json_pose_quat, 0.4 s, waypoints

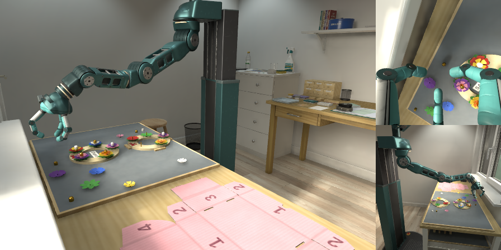R 719 281 113, 25 3 -97, -96 -12 -25, 51, tips 0 -34 139, 29 17 138, -29 17 139. Base. Camera 660 1282 416, -40 -87 -28, -91 42 0
{"arm": {"position": [0.719, 0.281, 0.113], "rotation": [0.094, -0.743, 0.658, -0.085], "gripper": 0.051, "thumb": [0.000, -0.034, 0.139], "index": [0.029, 0.017, 0.138], "middle": [-0.029, 0.017, 0.139]}, "base": [0.000, 0.000, 0.000]}

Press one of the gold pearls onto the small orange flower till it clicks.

{"arm": {"position": [0.719, 0.281, 0.099], "rotation": [0.095, -0.742, 0.658, -0.086], "index": [0.029, 0.017, 0.139], "middle": [-0.030, 0.017, 0.139]}}
